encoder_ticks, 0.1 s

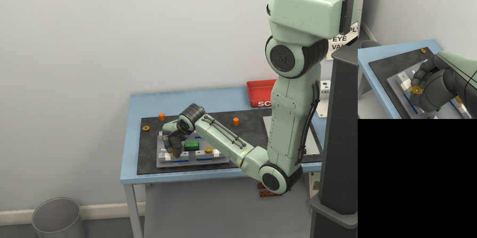R joints -2 -2 107 -13 -68 21, 578 -10 76, 5 0 -100, 95 -32 4, 19, tips 18 38 148, 31 73 149, 8 78 150, -14 50 70. Torso joints 740. Base. Camera -501 911 1222, 61 -54 -58, -70 -71 -8
2030,2029,3264,1902,1276,2291,19,18,38,148,31,73,149,8,78,150,-14,50,70,740,0,0,2048

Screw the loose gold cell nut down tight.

1963,2056,3237,1751,1194,2498,4,23,62,140,29,65,146,7,66,145,-14,51,68,740,0,0,2048
